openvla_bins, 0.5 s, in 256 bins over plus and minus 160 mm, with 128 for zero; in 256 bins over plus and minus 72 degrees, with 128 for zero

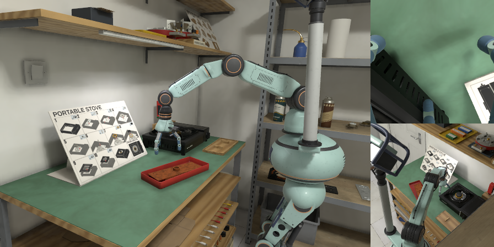R -103 122 1260, -3 97 23, -100 -2 -4, 131, tips 0 -72 146, 62 35 147, -70 32 145. Base. Camera 443, 4 -98 -22

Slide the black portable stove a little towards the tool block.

155 60 103 128 128 128 229 128 128 128 128 128 128 135 129 129 128 128 128
